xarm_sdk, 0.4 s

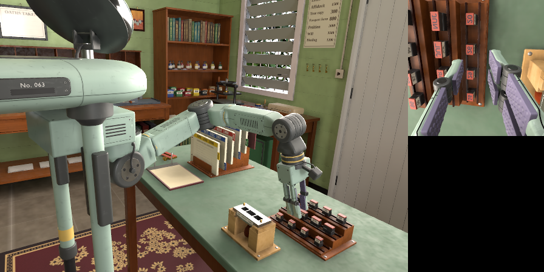R 594 -384 113, 16 -17 -97, -97 17 -19, 32. Base. Camera -141 -730 534, 67 69 -27, 73 -69 4
arm.set_servo_cartesian([594.2, -384.5, 113.2, -169.1, -7.8, -101.6])
arm.set_gripper_position(229)
base.move(0.0, 0.0, 0.0)

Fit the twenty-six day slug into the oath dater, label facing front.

arm.set_servo_cartesian([615.3, -401.2, 60.9, -178.6, -0.9, -101.1])
arm.set_gripper_position(141)
base.move(0.0, -0.1, 0.0)
